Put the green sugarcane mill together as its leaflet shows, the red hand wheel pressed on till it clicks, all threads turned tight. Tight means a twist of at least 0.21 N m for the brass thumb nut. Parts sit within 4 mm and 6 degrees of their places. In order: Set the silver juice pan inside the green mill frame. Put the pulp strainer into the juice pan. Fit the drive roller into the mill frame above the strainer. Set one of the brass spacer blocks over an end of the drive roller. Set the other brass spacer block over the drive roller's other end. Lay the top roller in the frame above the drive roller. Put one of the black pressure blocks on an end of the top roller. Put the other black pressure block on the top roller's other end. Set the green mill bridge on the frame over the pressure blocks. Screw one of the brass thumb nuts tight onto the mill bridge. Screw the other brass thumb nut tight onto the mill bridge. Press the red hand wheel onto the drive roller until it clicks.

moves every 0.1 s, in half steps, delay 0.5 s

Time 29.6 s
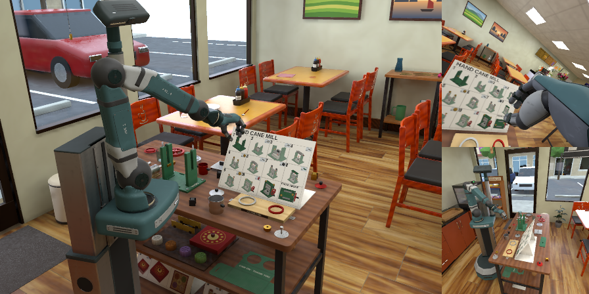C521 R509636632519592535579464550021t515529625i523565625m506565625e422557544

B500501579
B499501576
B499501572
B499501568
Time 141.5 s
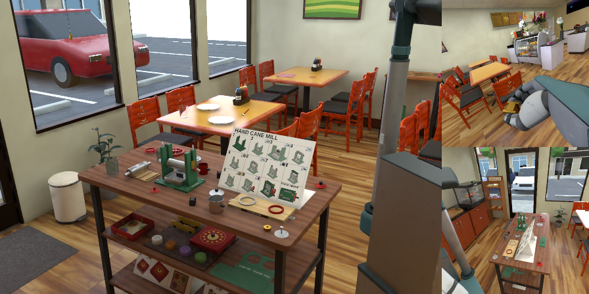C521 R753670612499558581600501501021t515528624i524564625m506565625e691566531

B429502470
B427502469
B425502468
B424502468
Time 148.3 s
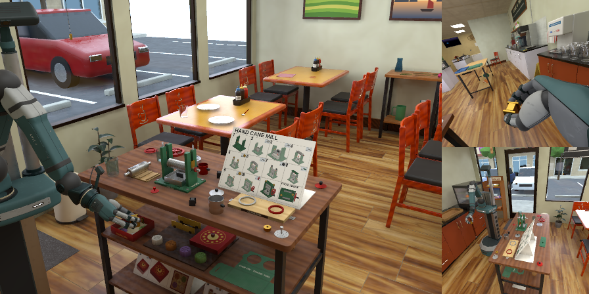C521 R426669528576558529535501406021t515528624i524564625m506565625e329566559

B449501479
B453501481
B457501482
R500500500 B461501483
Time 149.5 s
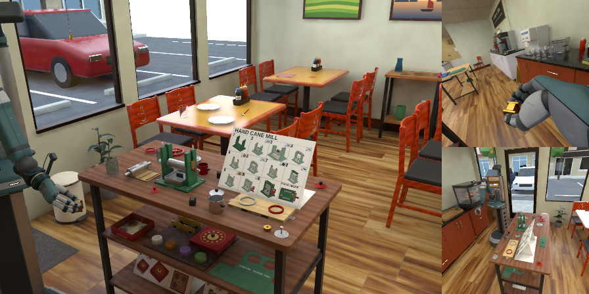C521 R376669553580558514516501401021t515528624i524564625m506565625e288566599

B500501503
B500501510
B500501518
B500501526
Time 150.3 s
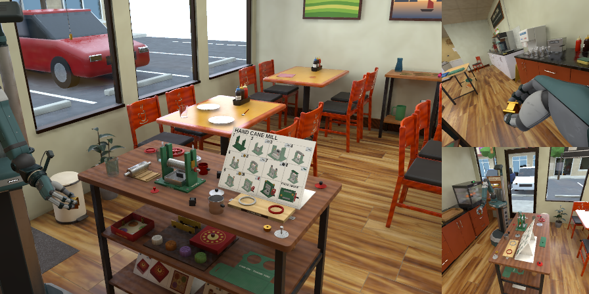C521 R373670559580558515517501402021t515528624i524564625m506565625e286566605

B500500558
R500498502 B500501563
B500501568
B499501571
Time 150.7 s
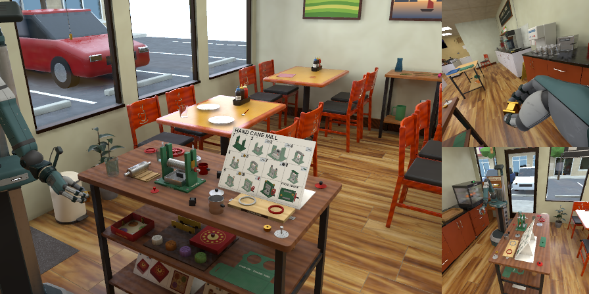C521 R381669573578558523527501404021t515528624i524564625m506565625e290566610

B499501575
B499501579
B499501582
B499501584
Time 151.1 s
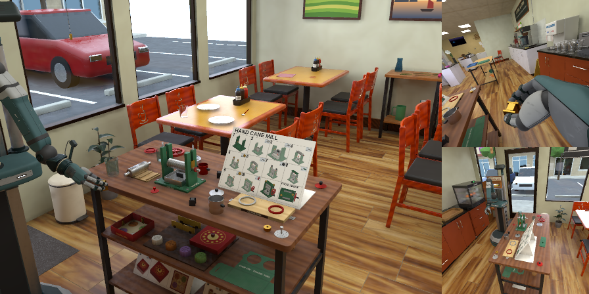C521 R390670598573558536544501410021t515528624i524564625m506565625e294566618

R500498502 B500501585
B499501586
B499501586
B499501587
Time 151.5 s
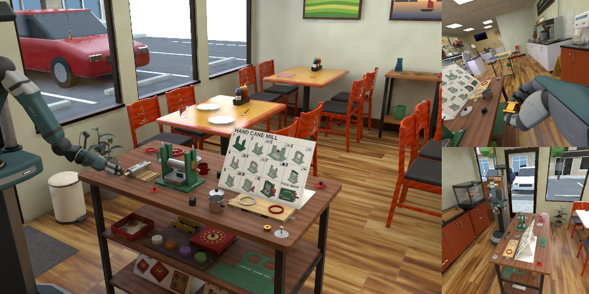C521 R396670632563558552563501422021t515528624i524564625m506565625e297566630

B499501586
B499501585
B499501583
B499501580
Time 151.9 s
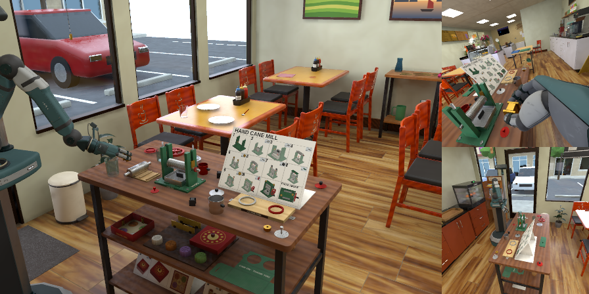C521 R393670669548558566581501441021t515528624i524564625m506565625e298566643

B499501577
B499501573
B499501569
B498502565
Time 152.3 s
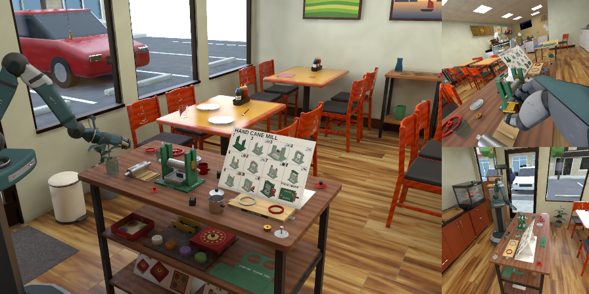C521 R380669706529558576593501463021t515528624i524564625m506565625e295566656

R500500498 B498502560
B499502555
B499502549
B499502541
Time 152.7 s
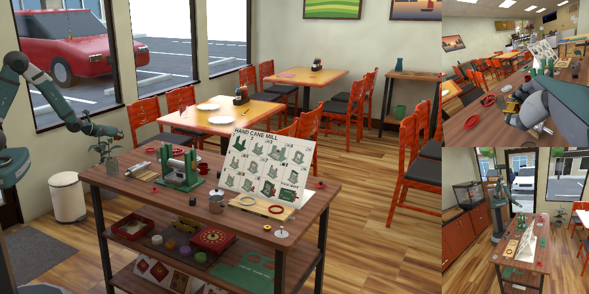C521 R362670734512558580599501485021t515528624i524564625m506565625e290566667

R500498498 B499502535
B499502529
B499502522
B498502515
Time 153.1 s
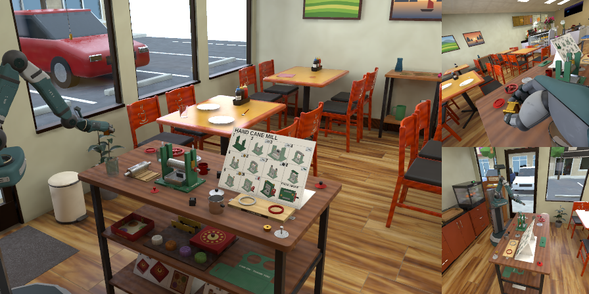C521 R343670753498558581600501502021t515528624i524564625m506565625e285566674

R502500498 B498502508
hold
hold
hold
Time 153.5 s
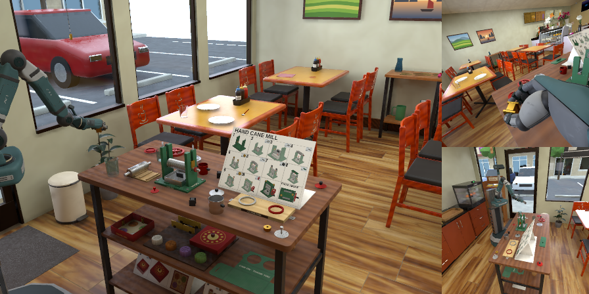C521 R332670762490558581599501512021t515528624i524564625m506565625e282566677

R515496492500504500500 B500500500
R533490480500508500500
R557486467500514500500
R575480456500518500500
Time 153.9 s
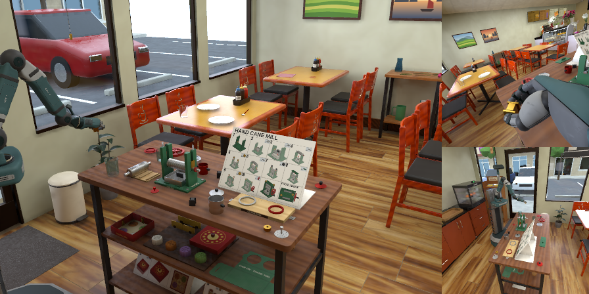C521 R329670763488558580599501514021t515528624i524564625m506565625e281566677

R585478451500520500500
R592478450500520500500
R592478448500520500500
R592478446500520500500
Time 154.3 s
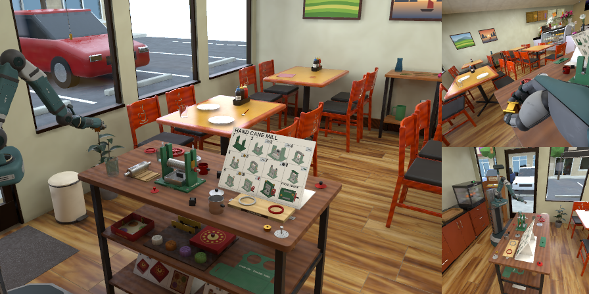C521 R334669761491558581600501510021t515528624i524564625m506565625e282566675

R592478446500520500500
R594478448500520500500
R592478448500520500500
R592478446500518500500
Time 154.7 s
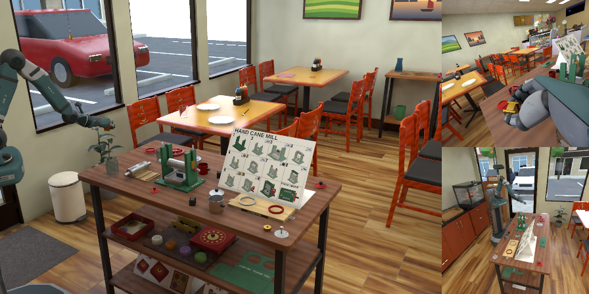C521 R352664751503558581600501495021t515528624i524564625m506565625e285565671

R592478446500518500500
R592478446500518500500
R592478446500516500500
R590478446500516498500
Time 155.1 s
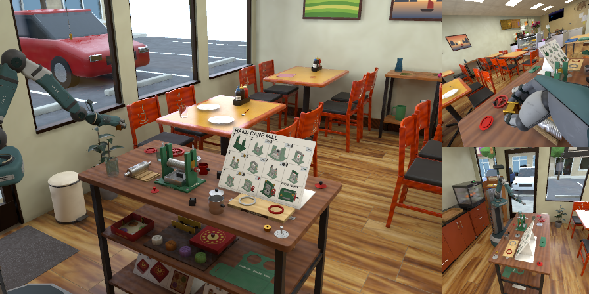C521 R371660741514558580598502481021t515528624i524564625m506565625e289565667

R590478446500516498500
R592478446500516500500
R592478446500514500500
R590478447500514500500
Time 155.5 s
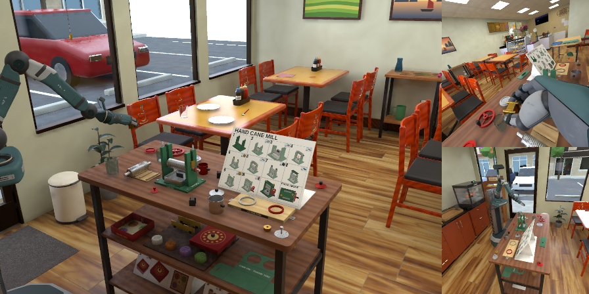C521 R391655730524559577595502469021t515528624i524564625m506565625e294567665

R588478447500514500500
R583480451500512500500
R566484460500510498500
R546488470500506498500
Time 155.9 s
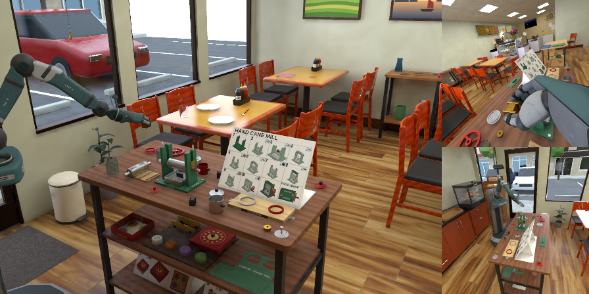C521 R410651720533558574591502458021t515528624i524564625m506565625e302570663

R527492481
R513494490500502500500
hold
hold
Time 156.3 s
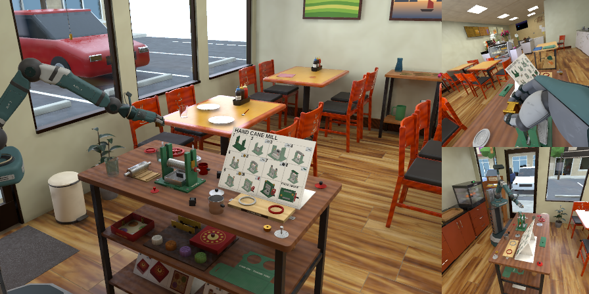C521 R428647710539559571587503450021t515528624i524564625m506565625e309575661

hold
R498500500
R498504500
R492518503
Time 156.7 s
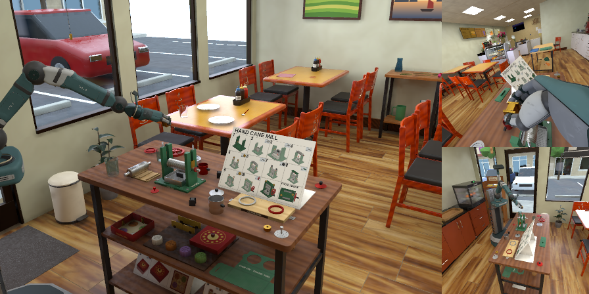C521 R433645707541559570586502448021t515528624i524564625m506565625e311576661

R485536506502500500500
R487558504
R494570503
R498570502
R500558500
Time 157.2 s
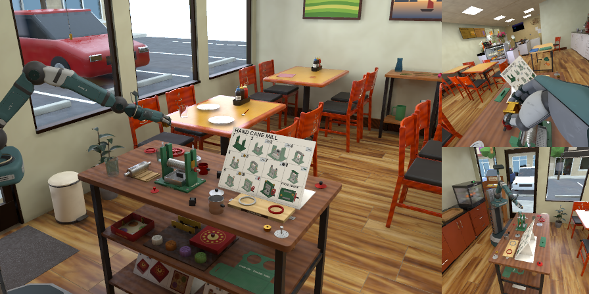C521 R433647707541558570586502448021t515528624i524564625m506565625e311577661

R498546498
R498536498
R500520500
R500510500
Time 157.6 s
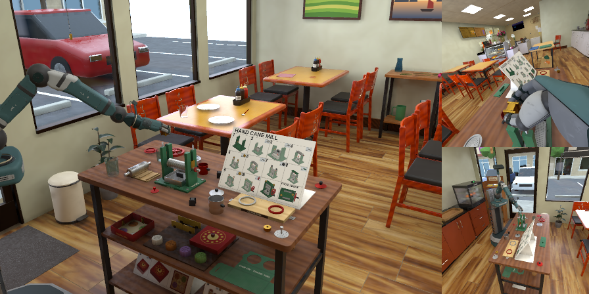C521 R431660708541558571586503449021t515528624i524564625m506565625e315581663

hold
hold
hold
hold
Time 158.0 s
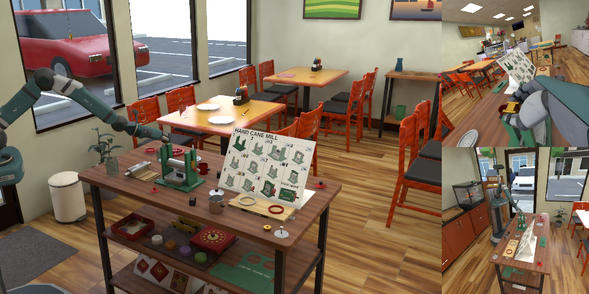C521 R431668708541558571586503449021t515528624i524564625m506565625e319584664

R498500502502500500500
R497502504
hold
R500502500
R500506498
R500508498
R500508500
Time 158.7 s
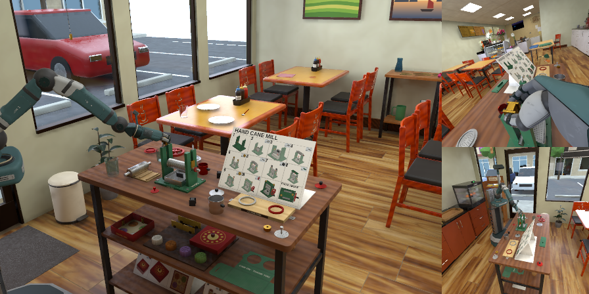C521 R431669708541557571586503448021t515528624i524564625m506565625e319584664

R500508500
R498510500
R500510500500500502500
Ri499490497m499489495
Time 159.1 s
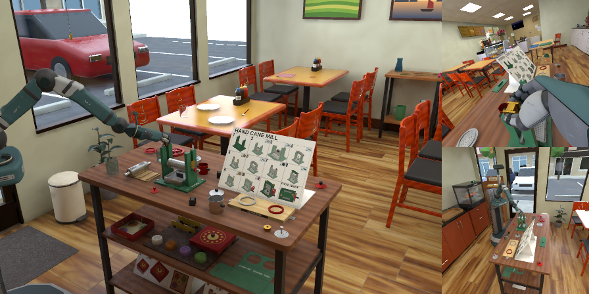C521 R431670708541557571586503448021t515528624i524564625m506565625e319585664

R500500500500500500500
hold
hold
hold
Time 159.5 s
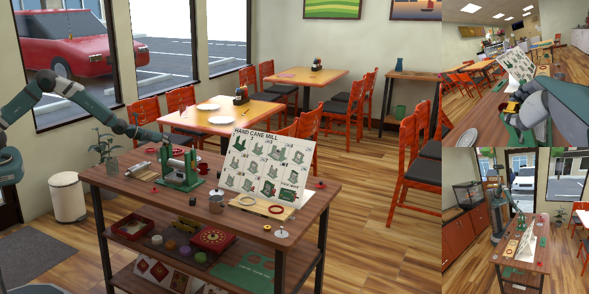C521 R431671708541557571586503448021t515528624i524564625m506565625e320585664

hold
hold
R500502502500500502500
R501504504
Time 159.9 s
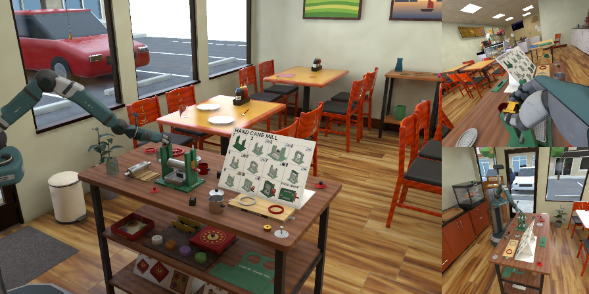C521 R431671708541557571586503448021t515528624i524564625m506565625e320585664

hold
R499506504
R498506502
hold
R496504499
R496504497
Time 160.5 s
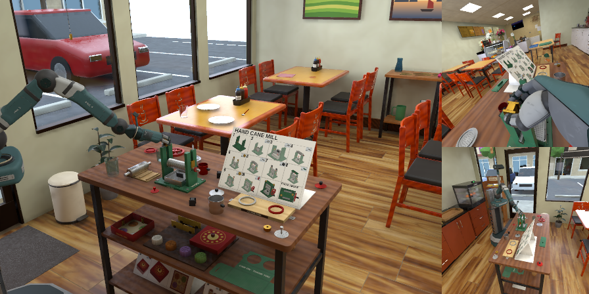C521 R431671708541557571586503448021t515528624i525564625m506564624e320585664

R499504496
R503504496
hold
R506502499
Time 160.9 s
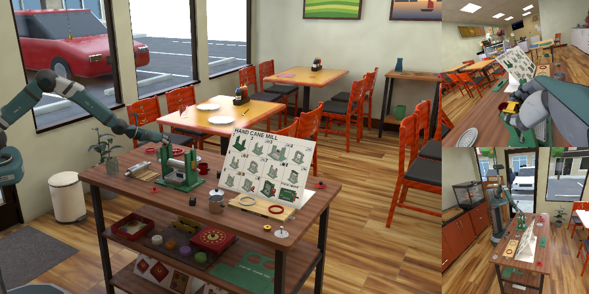C521 R430671708541557571586503448021t515529624i525564625m506565625e320585664

R506502501
R506504503
R501500506
R497498506
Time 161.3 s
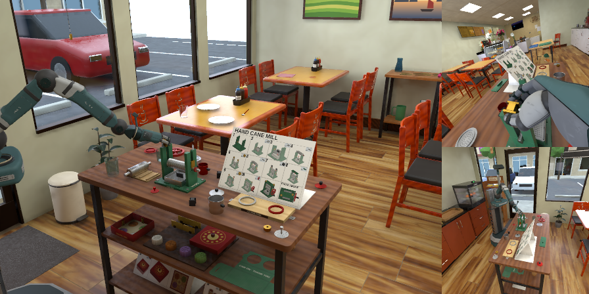C521 R430671708541557571586503448021t516528624i525564625m505565624e320585664

R496498503
R494498501
R492498501500500500500
R496498499
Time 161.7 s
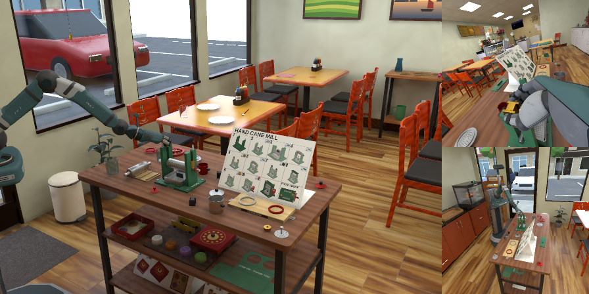C521 R431672708540557571586504448021t515528624i525564625m505564624e320586664

R498500498
R500504498
R500506500
hold
